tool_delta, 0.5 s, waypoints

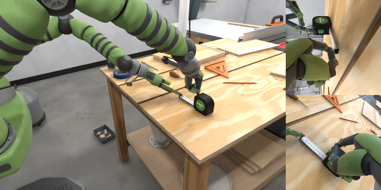R 171 410 659, -2 100 -3, 70 4 72, 0, tips 35 91 108, 30 120 144, 5 30 68. L 107 461 886, 65 59 48, -62 6 78, 0, tips 35 -91 109, 31 -124 142, 5 -30 68. Camera 491, -3 50 87, 100 5 0

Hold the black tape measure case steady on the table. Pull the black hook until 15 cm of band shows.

R502501503500500500500t500500500i499499500m500500500 L495544506499500501500t500500500i500511502m500500501
